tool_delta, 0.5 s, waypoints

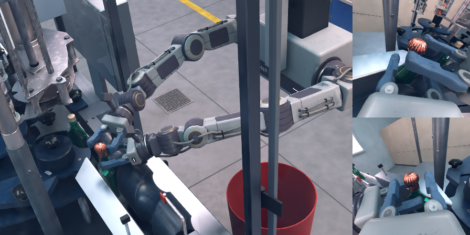R -295 868 975, -39 6 -92, -92 0 39, 53. L -286 904 964, -97 22 -1, -1 0 100, 48. Base. Camera 1942, -7 63 77, 99 11 0

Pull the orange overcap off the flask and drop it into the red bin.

R499500510500500500456 L500501512501500500452 B500501500
